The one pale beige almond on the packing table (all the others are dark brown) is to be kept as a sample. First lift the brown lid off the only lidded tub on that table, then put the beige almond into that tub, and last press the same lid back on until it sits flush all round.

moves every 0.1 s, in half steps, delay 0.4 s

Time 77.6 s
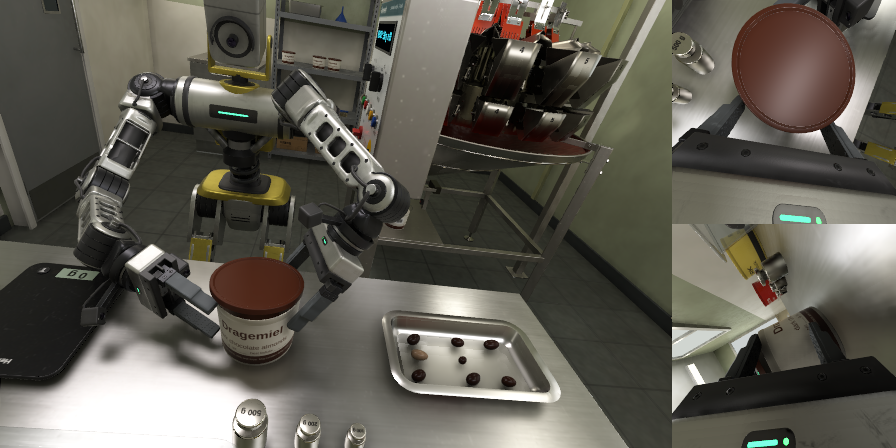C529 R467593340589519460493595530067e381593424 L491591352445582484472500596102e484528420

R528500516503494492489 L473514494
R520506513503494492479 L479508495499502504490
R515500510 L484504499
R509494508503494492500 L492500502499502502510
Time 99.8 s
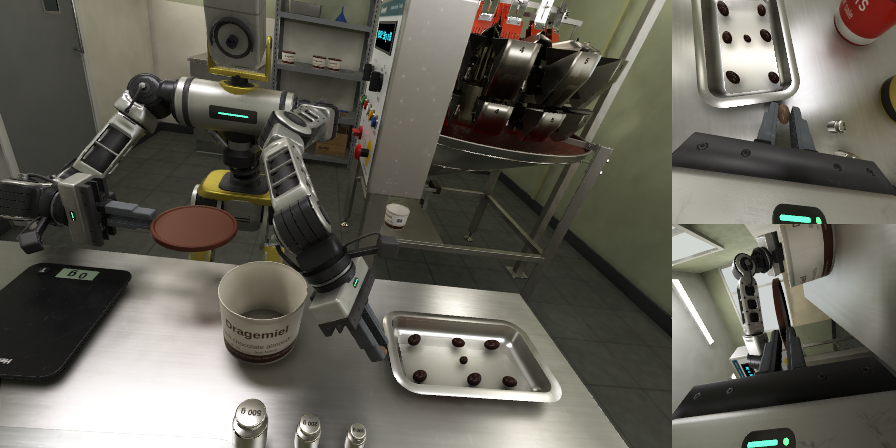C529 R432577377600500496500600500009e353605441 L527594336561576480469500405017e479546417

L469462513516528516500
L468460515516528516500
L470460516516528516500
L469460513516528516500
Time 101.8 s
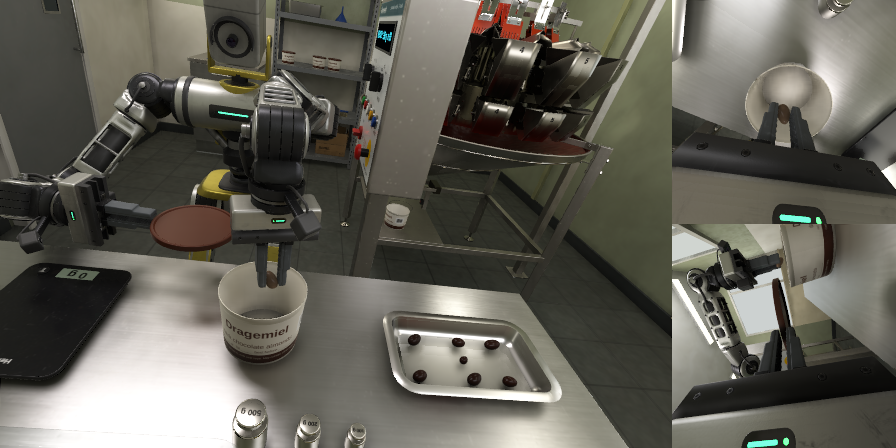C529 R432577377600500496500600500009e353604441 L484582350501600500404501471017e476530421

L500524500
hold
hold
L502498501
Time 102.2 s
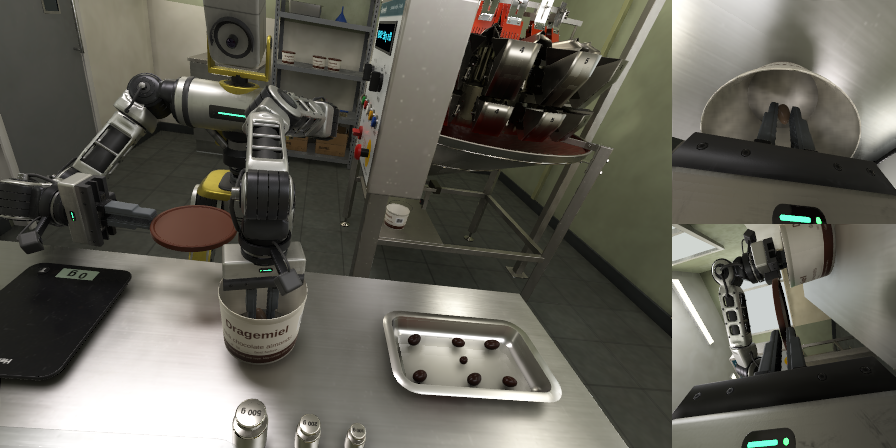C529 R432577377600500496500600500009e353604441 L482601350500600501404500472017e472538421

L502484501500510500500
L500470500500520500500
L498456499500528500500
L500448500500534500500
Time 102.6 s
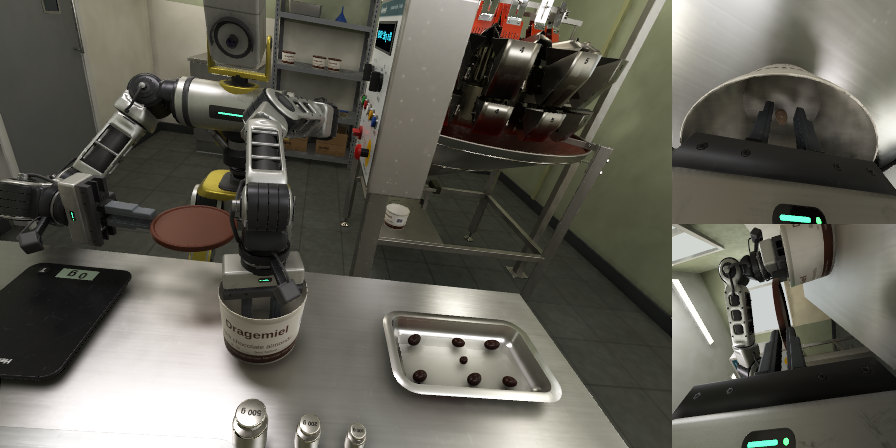C529 R432577377600500496500600500009e353604441 L482604350500600500404500472029e471539421

L500444500499538502500
L500446500498538503500
L501450498493534507500
R501500496 L501454498490534510500
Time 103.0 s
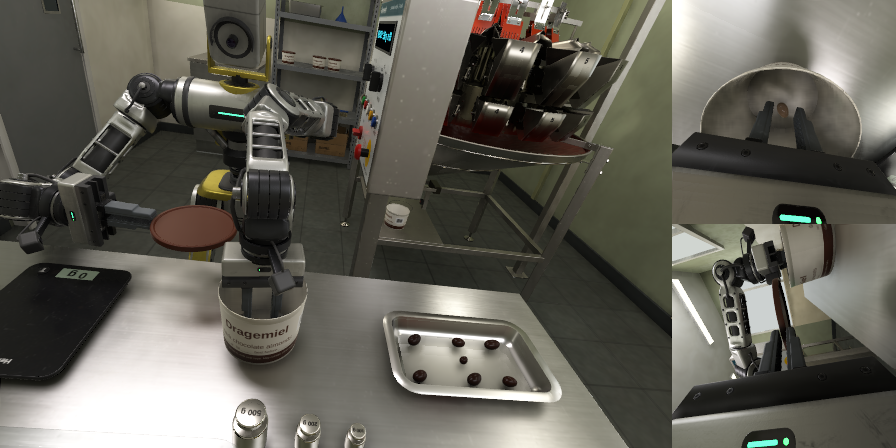C529 R432577377600500496500600500009e353604441 L482598350500600500401500485029e471536421

R507500478 L498456499488534514500
R514500458 L498458499490532515500
R516500444 L500458500490532515500
R518500437 L499460502488532514500
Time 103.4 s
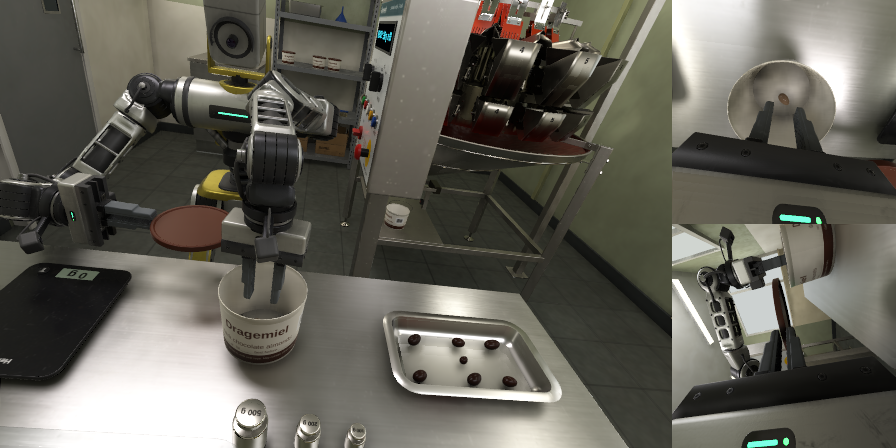C529 R432577377600500496500600500009e353604441 L482587350497600497401497513029e472530423

R520500439 L499466502490526510500
R519500440 L498474499494518508500
R516500444 L501488498497510505500
R515500452
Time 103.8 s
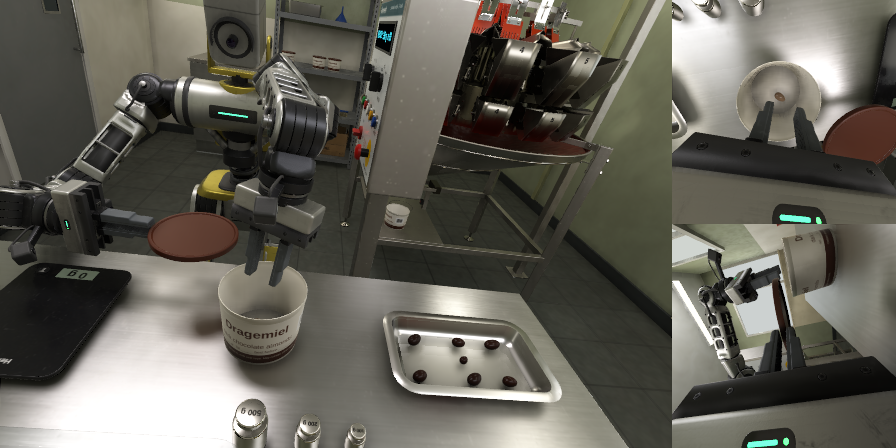C529 R434577369600500496500600500009e358601435 L482577350484598491408489538029e475523425

R509500472
hold
R498502499
hold
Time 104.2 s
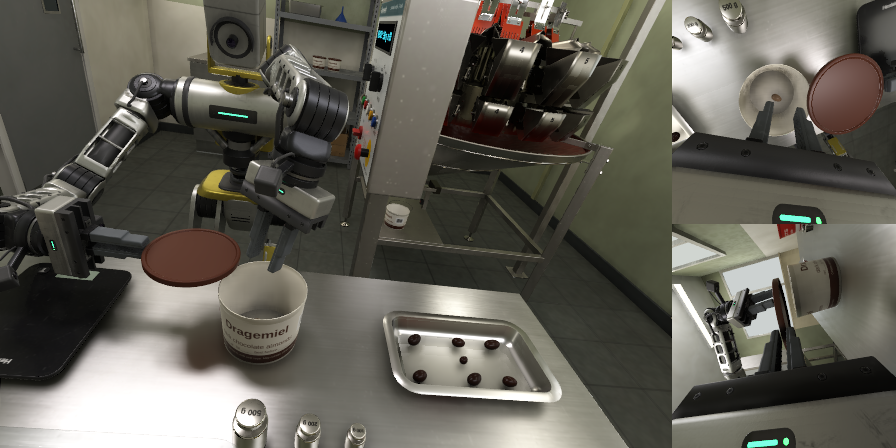C529 R438577356600500496500600500009e367593426 L482571350477597489416486552029e477519426

L500500500
R504500501
R526498501499500504500
R552496499500500510500
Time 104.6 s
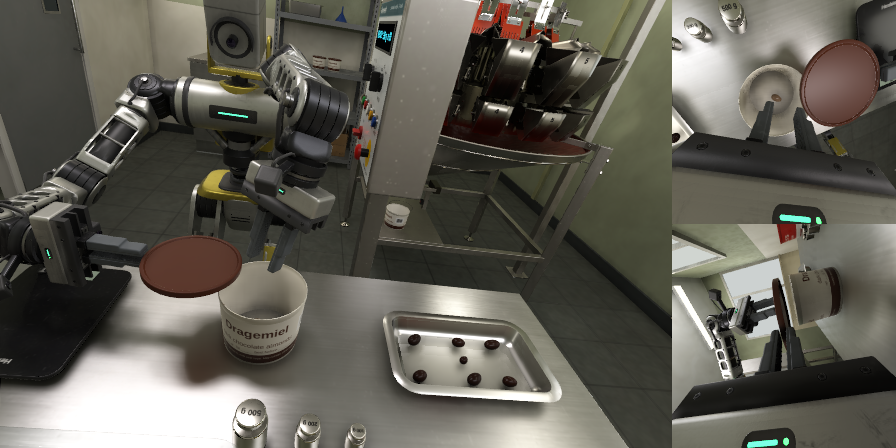C529 R439577352600500496500600500009e369591423 L481571350477597488416486552029e477519426

R578492495502500516500
R593494495500500517500
R594496496499500516500 L500500500
R583498496501502513500
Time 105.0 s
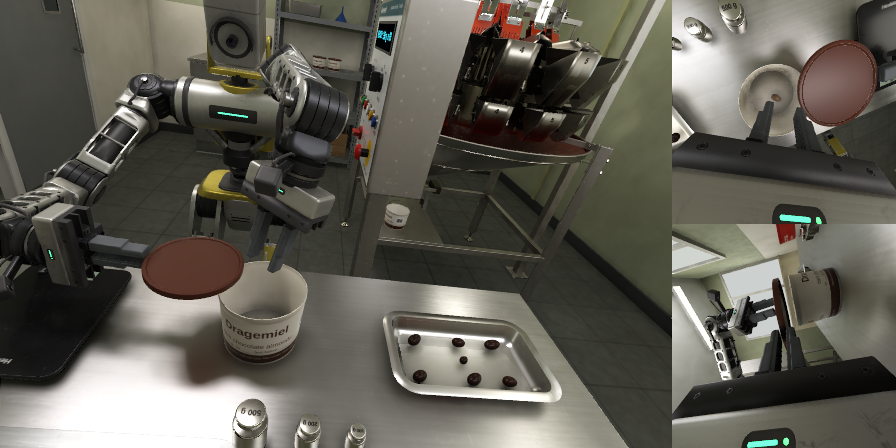C529 R441577352600501496499600500009e370590423 L481571350477597489416486552029e477519426

R553506497
R523514498501500503500
R501514498
R493508500
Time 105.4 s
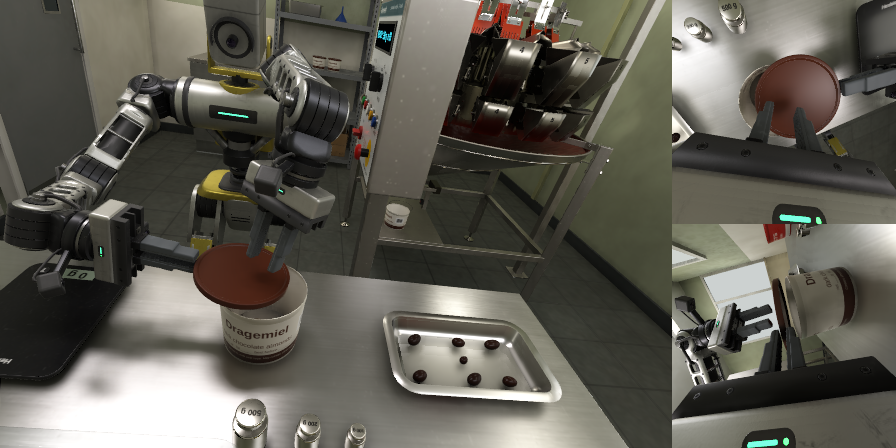C529 R460576351599513496487599500009e380584419 L481571350477597489416486552029e477519426

R487504501
R487500501
R487500501
R489502502499500497500
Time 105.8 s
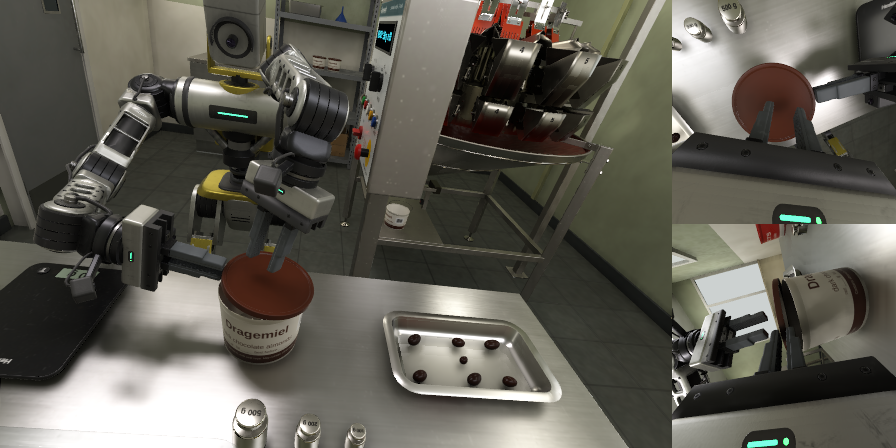C529 R467578351599516496484599501009e384582418 L481571350477597489416486552029e477519426

R493504500499500494500
hold
R500502500
R500500500500500500530 L500500500500500500490
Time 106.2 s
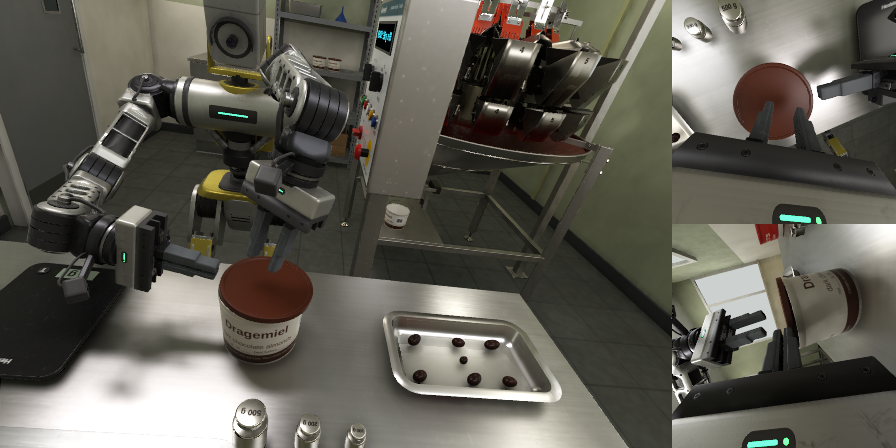C529 R465578351599516496484599501003e382583418 L481571350477597489416486552029e477519426

R496516499 L511506498503500492500
R492536502501500503508 L527512496507500486483e506528485
R492552502501500506500 L541520496513500477500
R499558502499500504500 L551526496515500471495
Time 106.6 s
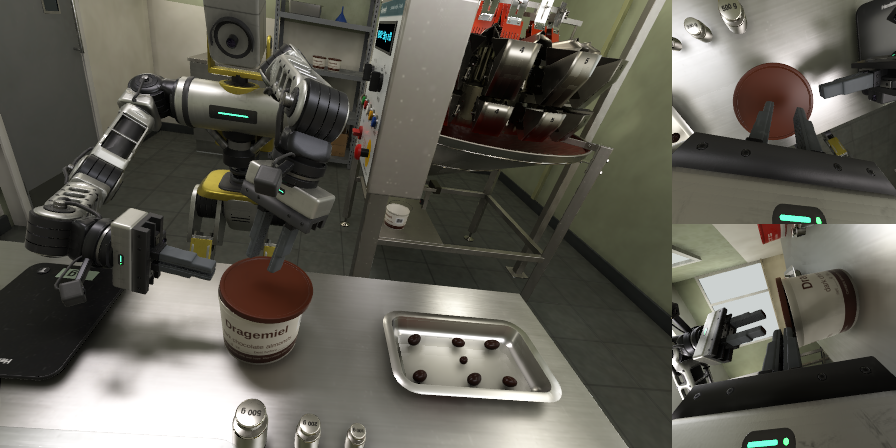C529 R464579351599514496486599500003e382584419 L481571350477597489416486552029e477519426

R512544501499500504500 L544530496511498476500
R522518500 L526532498507498486500
R517502500 L512528501503500492500
R508500498 L504524501
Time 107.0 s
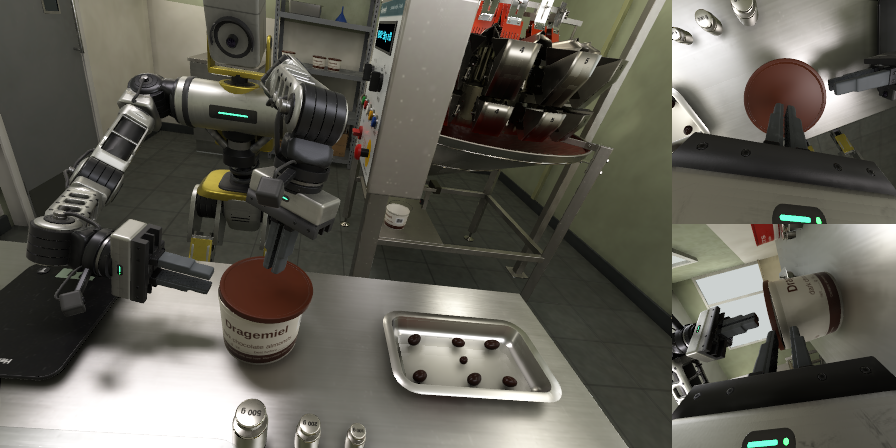C529 R462585351599516496484599501013e382586420 L487574349487599494415492551004e479524423

R503498499 L496516499
R503498499 L491506499
R504500501 L487504501
L487504501
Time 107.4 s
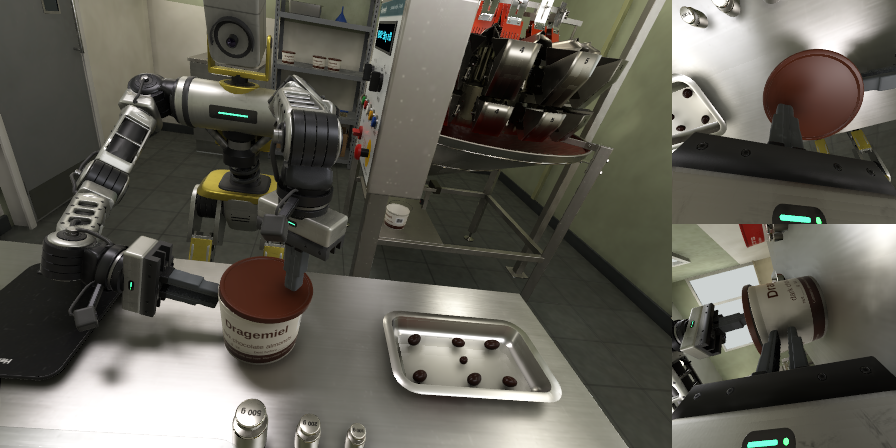C529 R466591351598518496482598501013e384587420 L493580349500600500414500550000e482531420

R504500501 L490506500
hold
R488500499 L497492501
R471498500500500500521 L496476499500500500511
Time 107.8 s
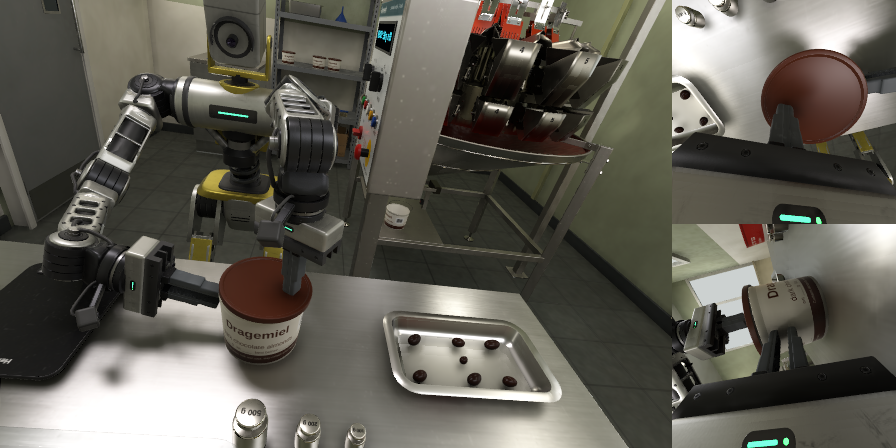C529 R466591351598518496482598501013e385587420 L492582349500600499414500550000e480531420

R453484502499500497500 L490466500497500508500
R443466502501500496532 L476466503493500517522
R448462501501500496500 L469472503489500524500
R461462500501500496500 L464476503486502524506
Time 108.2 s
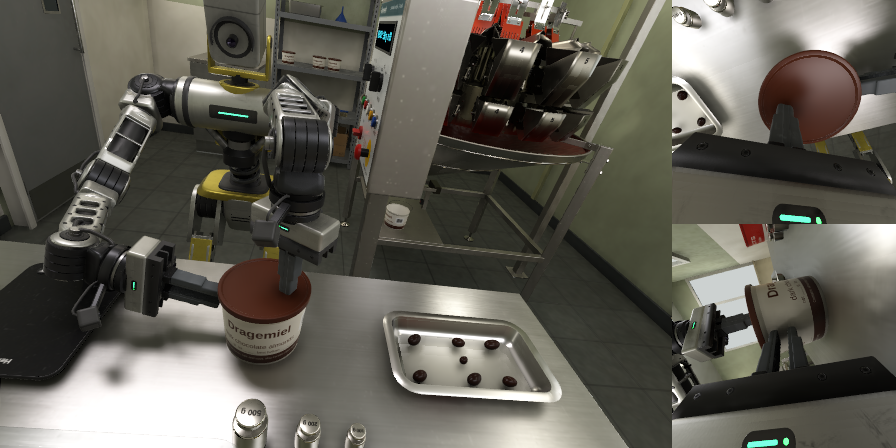C529 R466591351598518496482598501013e384587420 L491582349500600500414500550000e480531420

R478474500 L470480501488500521500
L477484502492500516500
L487492501496500509500
hold
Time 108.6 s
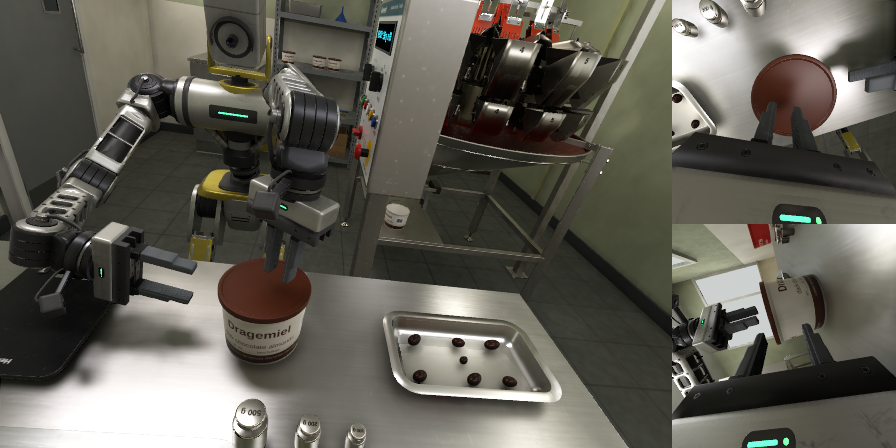C529 R455585351599515495485599501050e376588421 L487575349489599495414493551022e478525423

hold
hold
hold
L502500501
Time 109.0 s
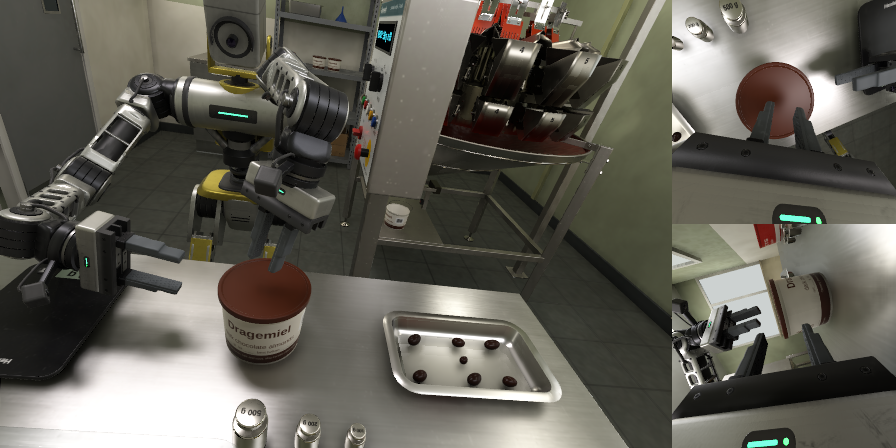C529 R452582351599514496486599501050e374587421 L482572350477597489415486552028e475521426

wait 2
L502504501498510499494
L503508499495520497483
L503512499493528496500
L502512501493534496489
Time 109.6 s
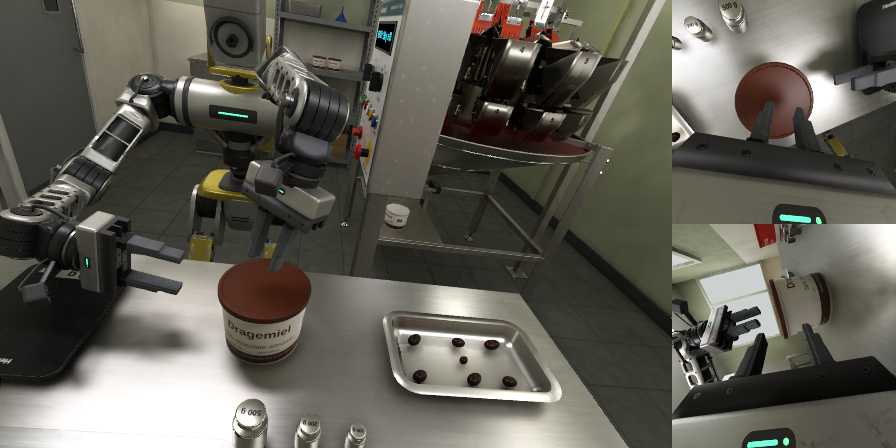C529 R452582351599514496486599501050e374587421 L482571350477597489415486551028e475520426

L504512501493536496500
L504514501493534496500
L503524499495522497500
L500532500497512498500
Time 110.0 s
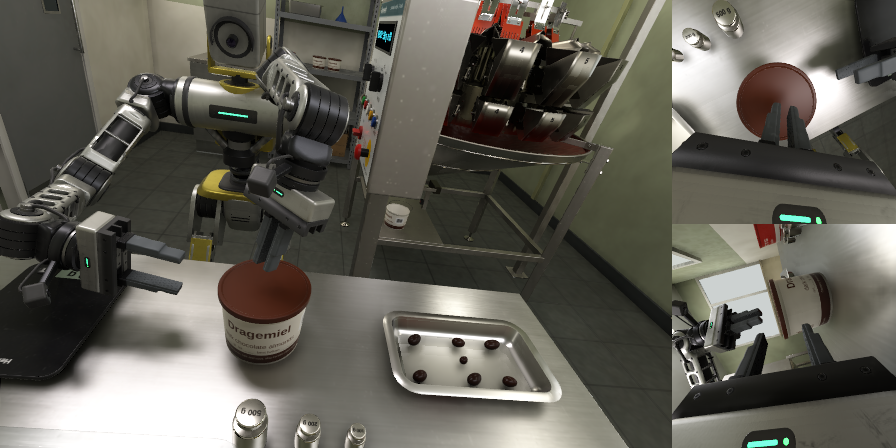C529 R452582351599514496486599501050e374587421 L482573350477597489423489563011e475521426

L500534500
L500530500
L500526500
L500526500
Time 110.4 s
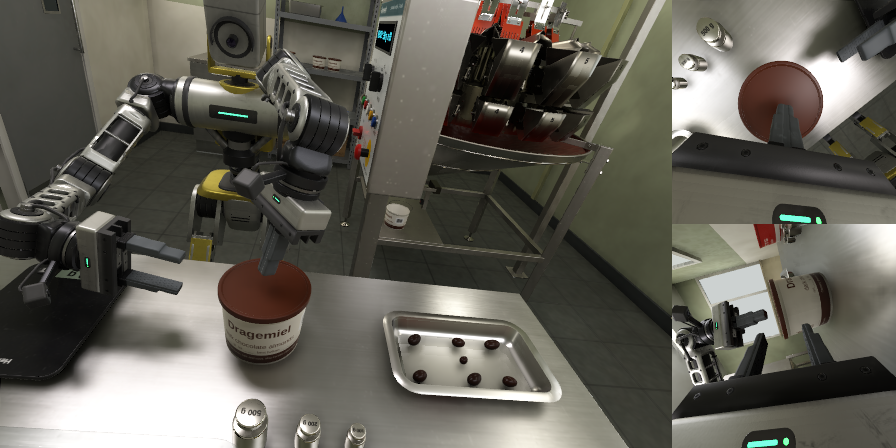C529 R452582351599514496486599501050e374587421 L483577350478597489439495579000e475522425

L500536500
L500544500
hold
L500540500
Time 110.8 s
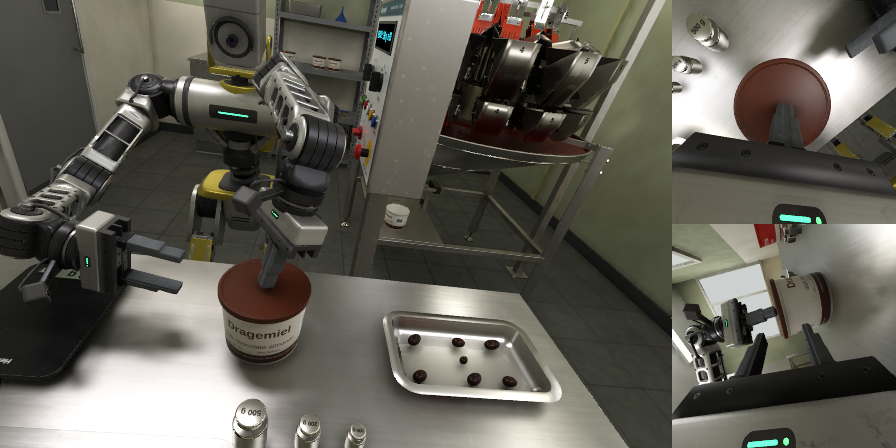C529 R452582352599514496486599501050e374587421 L483582350478597488441496581000e474523425

L500518500
L500496500505500503513
L502482501498506511500e515480506
L503476502488512518514e519468511
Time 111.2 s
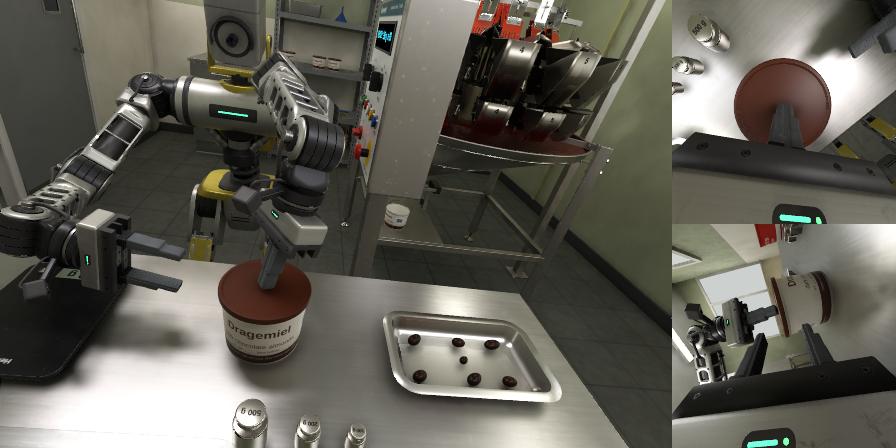C529 R452582352599514496486599500050e374587421 L483582350479597487441498581000e474523425

L507478504482516524500e514476507
L508488503482518527515e517486504
L509492501481520528500e524488500
L508492503482518527508e522496496
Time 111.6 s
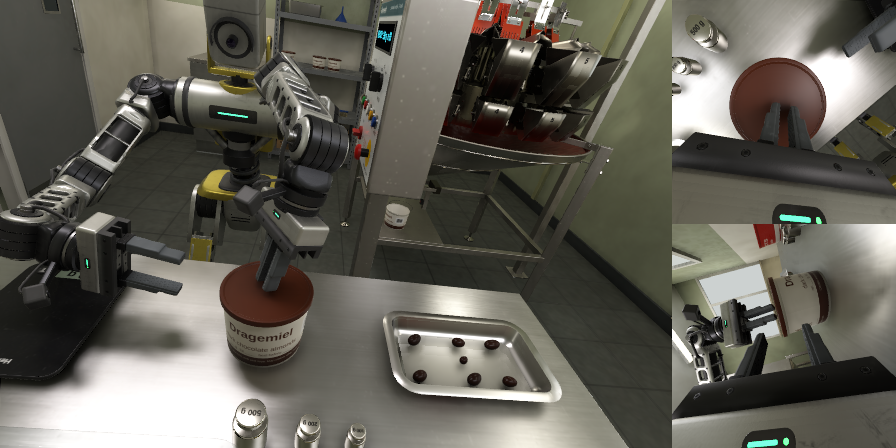C529 R452582351599514496486599501050e374587421 L483581350475596488443495582013e475522425

L507494504485514522500e513506495
L503498502489512517500e509510494
L502498501
hold
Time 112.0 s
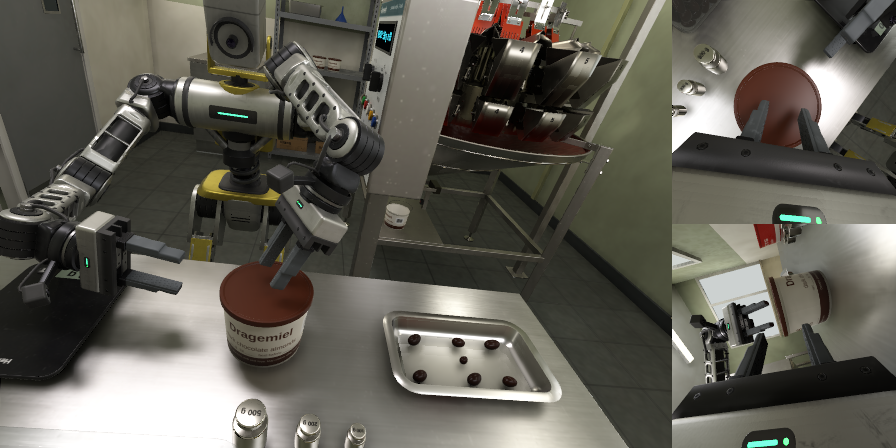C529 R452582351599514496486599501050e374587421 L484577351455587480455497589042e479518426

L500500500500500500500
hold
R496500502500500500503 L501502498
R482496519 L501510496
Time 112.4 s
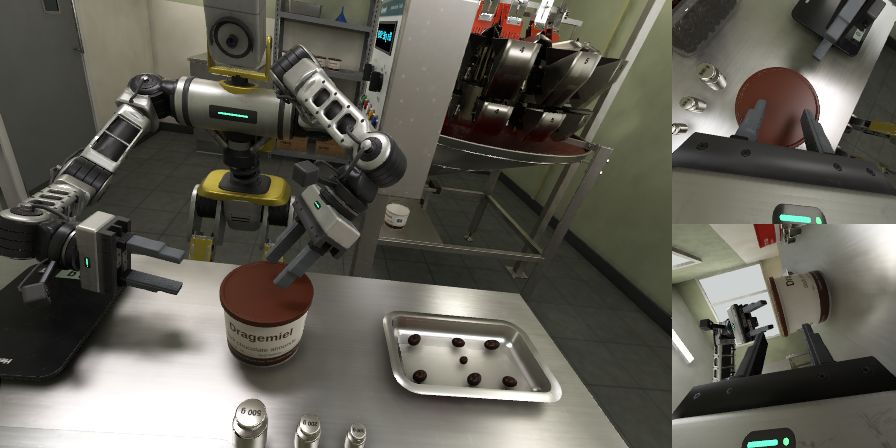C529 R452582351599514496486599501050e374587421 L485576351443579477463500593050e482519425

R464492536 L500518493
R446486555 L499522494
R437482568498498499506 L501520496
R432482572 L501516498
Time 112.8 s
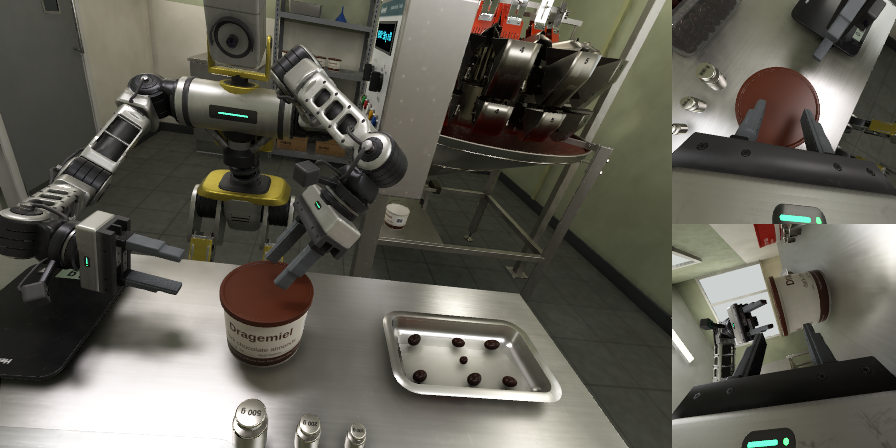C529 R451582352599514496486599501053e374587421 L486576351443579477463500593050e482519425

R433484571e433524553 L500514500
R446486558e448518545 L500512500
R463490540 L497512498
R479496520 L483512493
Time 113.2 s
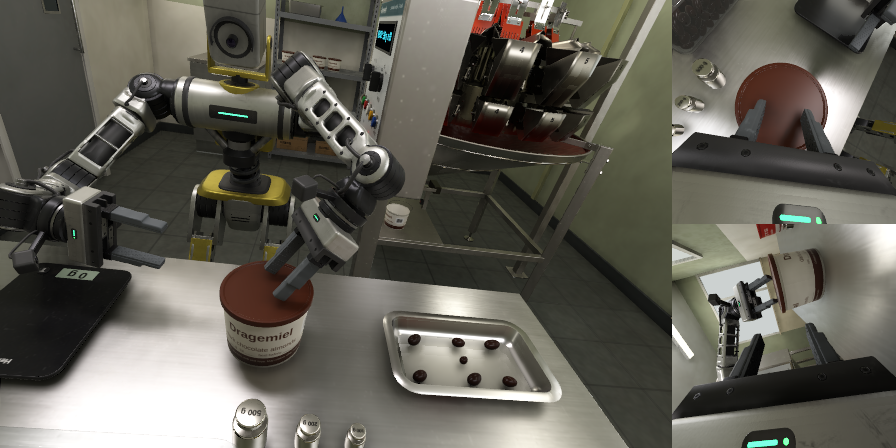C529 R439579365599514496486599500059e360594428 L486581350443579477463500593050e483521424

L463512487
L452512482
L452512482
L452512482
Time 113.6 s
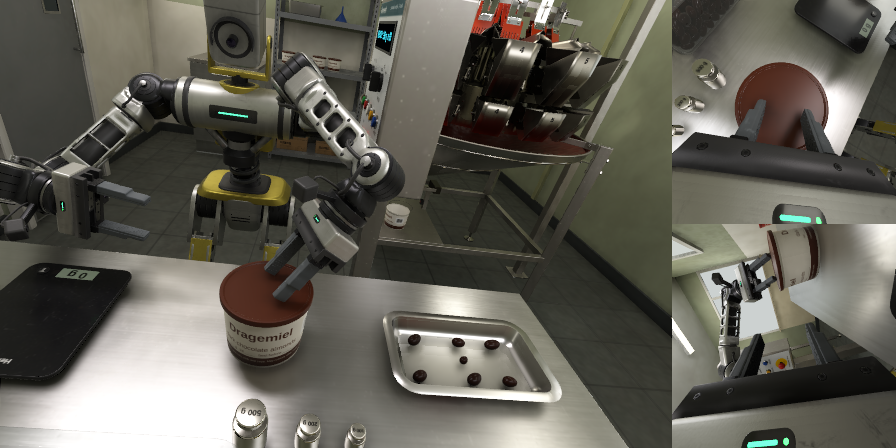C529 R429576376599514496486599500059e348597438 L485581350443579477463500593050e483522423

L450512481
L449512482
L449512482
L449512482
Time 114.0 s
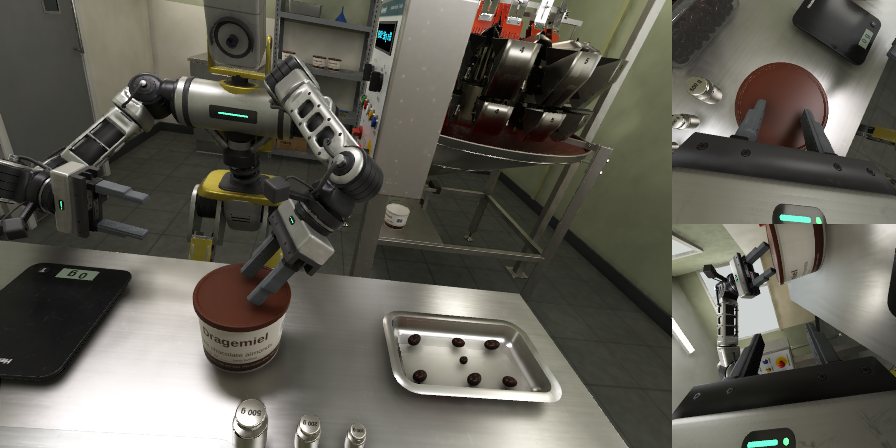C529 R428576376599514496486599500059e347598439 L476581346443579477463500593050e480523423

L452512482
L454512483
L458512484
L472512491
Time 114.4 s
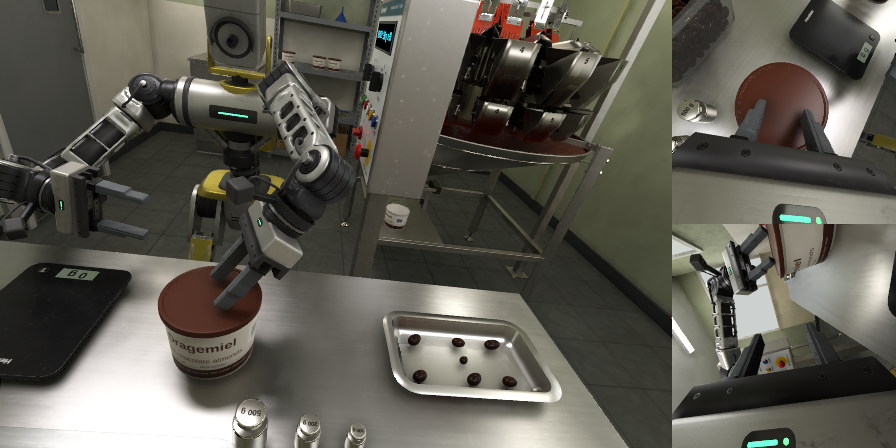C529 R428576376599514496486599500059e347598439 L466581342443579477463500593050e477526423

L489510498
L497494501
L500476500500500500506
L508450503
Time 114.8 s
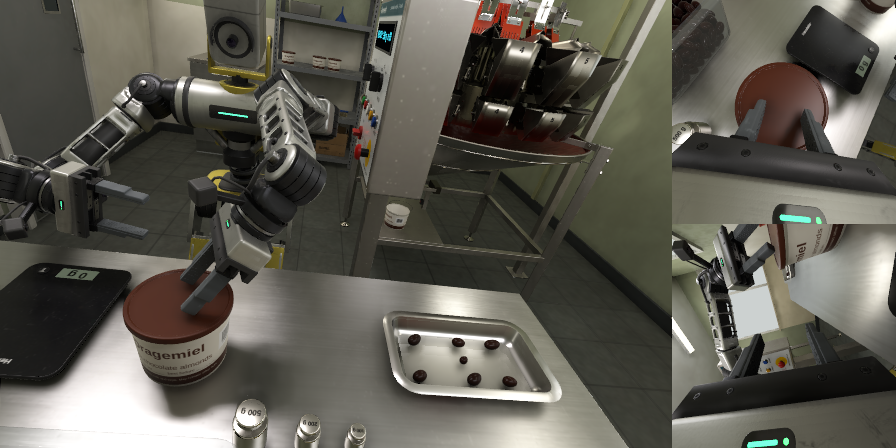C529 R428576376599514496486599500059e347598439 L458581339443579477463500593050e475530422

L519434508500500500511
L527430511
R500500500 L529432510500500500504
L523444508
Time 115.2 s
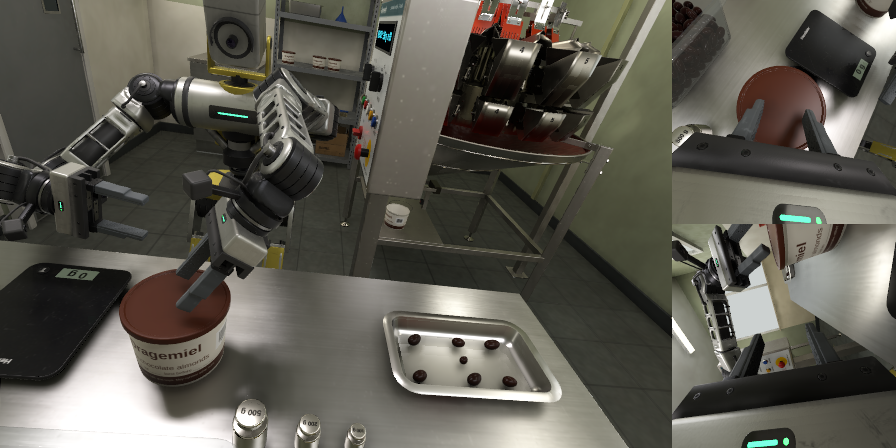C529 R428576376599514496486599500059e347598439 L457577339443579477463500593056e475529422

L517462507
L509482504
hold
hold
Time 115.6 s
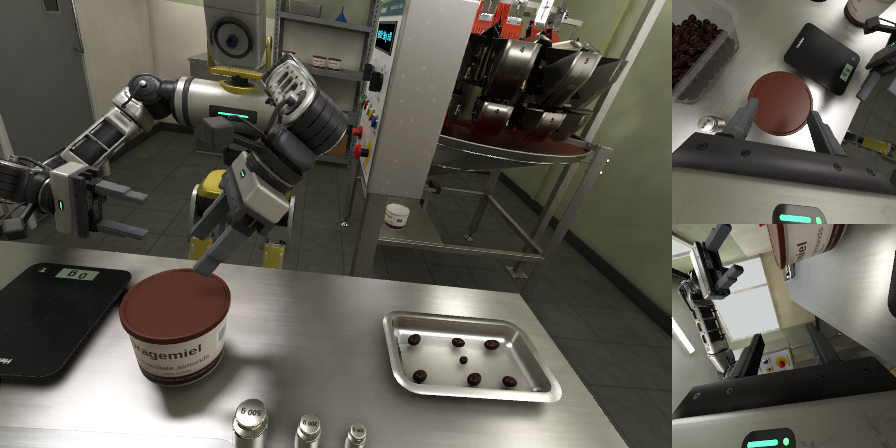C529 R428576376599514496486599500059e347598439 L463562341443579477463500593069e478523424

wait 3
L497500501
hold
L498500499
hold
hold
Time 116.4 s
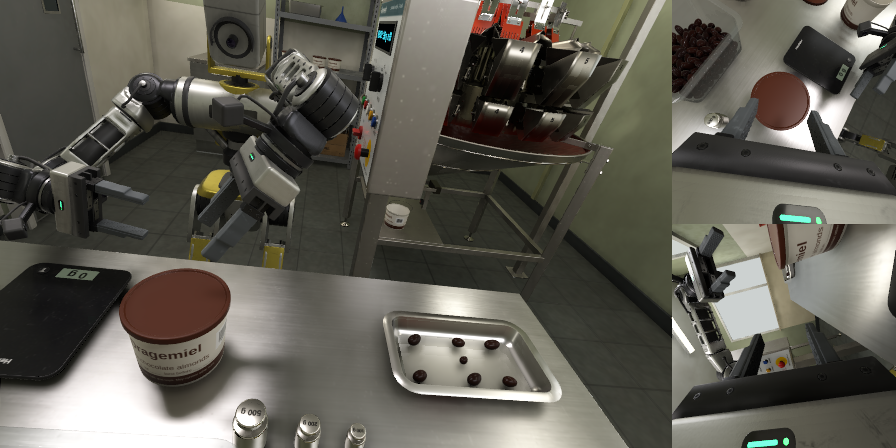C529 R428576376599514496486599500059e347597439 L465559342443579477463500593069e480521425

hold
hold
hold
hold
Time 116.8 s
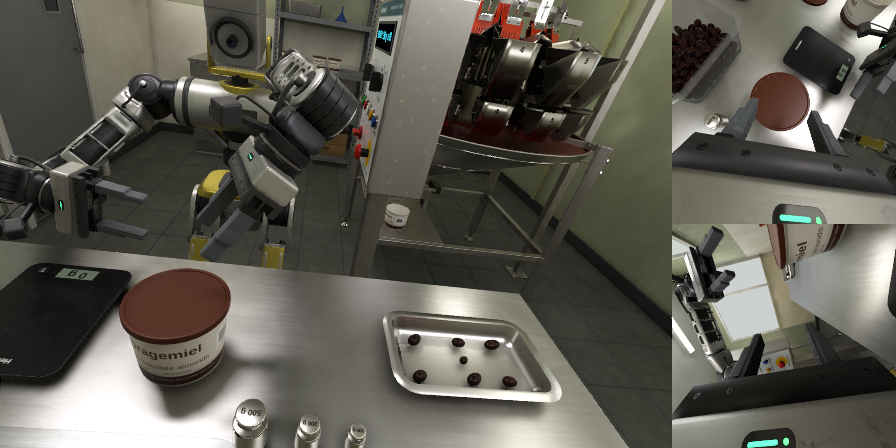C529 R428576376599514496486599500059e347597439 L464559342443579477463500593069e480521425

hold
hold
hold
hold
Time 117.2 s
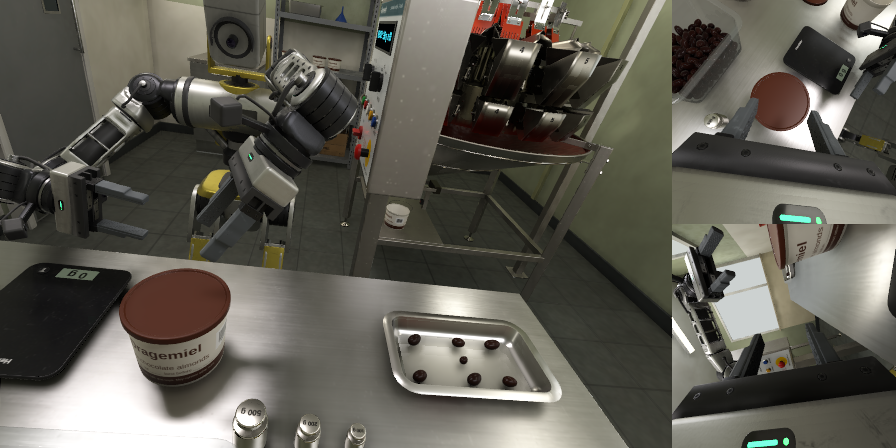C529 R428576376599514496486599500059e347597439 L464559342443579477463500593069e480521425

hold
hold
hold
hold
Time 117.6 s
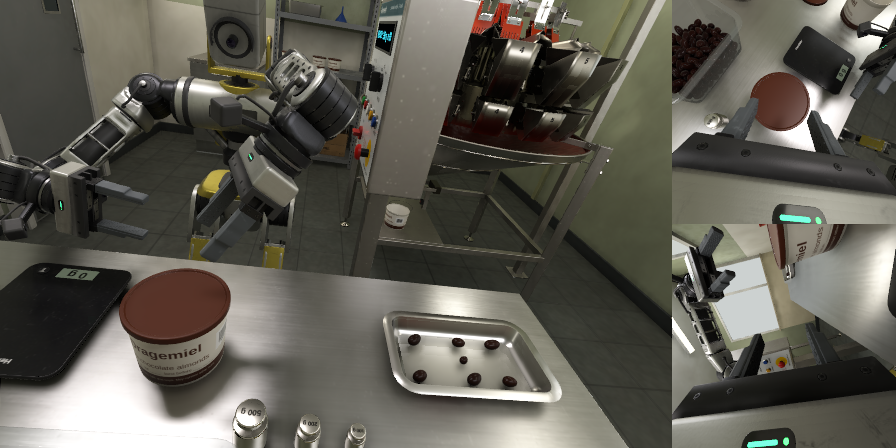C529 R428576376599514496486599500059e347597439 L464559342443579477463500593069e480521425

done
